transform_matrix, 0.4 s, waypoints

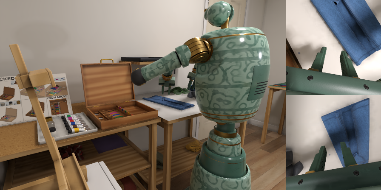R 365 -109 142, 24 12 -96, 0 99 12, 34. L 413 105 123, 31 -22 -93, -66 -75 -4, 34. Base. Camera -511 951 397, 80 -56 -23, -57 -82 0
right matrix: -0.972 -0.003 0.236 0.365 0.026 0.992 0.122 -0.109 -0.234 0.124 -0.964 0.142; gripper: 0.034
left matrix: 0.688 -0.657 0.308 0.413 -0.620 -0.753 -0.222 0.105 0.378 -0.038 -0.925 0.123; gripper: 0.034
base: 0.000 0.000 0.000

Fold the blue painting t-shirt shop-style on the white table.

right matrix: -0.894 0.410 0.179 0.355 0.440 0.880 0.180 -0.104 -0.084 0.240 -0.967 0.115
left matrix: 0.516 -0.810 0.279 0.384 -0.770 -0.581 -0.262 0.080 0.375 -0.079 -0.924 0.102
